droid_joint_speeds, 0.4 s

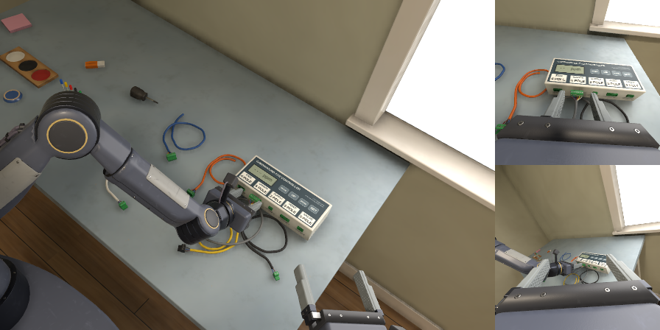R joints 48 11 -13 104 70 89 66, 404 -408 299, 74 65 -15, 59 -74 -32, 110. L joints -35 69 10 86 65 -51 124, 578 -150 79, 83 -6 -56, -7 -100 0, 48. Torso joints 497. Camera 53 -392 969, 55 27 -79, 55 -83 9

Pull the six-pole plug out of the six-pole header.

[0.00, 0.00, 0.00, 0.00, 0.00, 0.00, 0.00, 0.00, 0.04, 0.13, -0.03, -0.13, -0.07, 0.05, 0.02, 0.59, 0.000]
